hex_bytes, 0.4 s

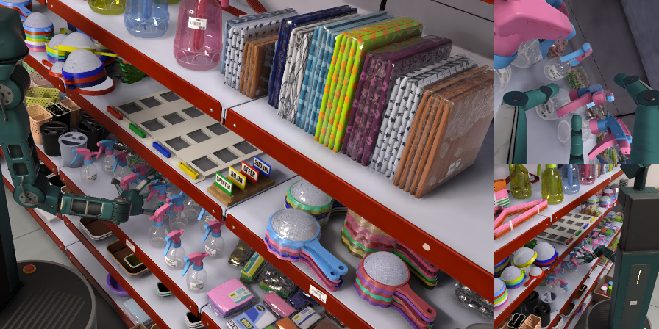R -193 1208 1545, 58 24 78, 77 -49 -42, 86, tips 0 -40 153, 63 37 152, -35 20 152. Base. Camera 1315, 6 56 83, 99 -12 0

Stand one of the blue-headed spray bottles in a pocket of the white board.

82186A94B8008008006C3800800800800800800800800800800800800
